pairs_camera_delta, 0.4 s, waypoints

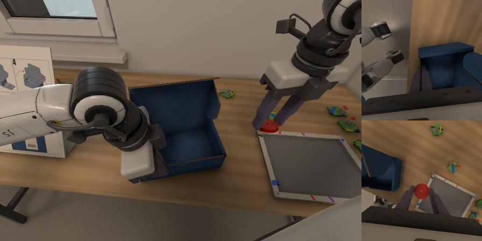R 219 3 431, -3 60 80, 98 -15 15, 51. L -45 120 424, 22 57 79, -20 -77 61, 2. Base. Camera 442, 0 -70 -71

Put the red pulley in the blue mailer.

R: position x=+0 y=+0 z=+0 grip=-10 | L: position x=+0 y=-1 z=+4 rotation rx=-3.2 ry=+0.5 rz=-0.4 grip=+38 | base forward=+0 left=+0 turn_left=+0.0
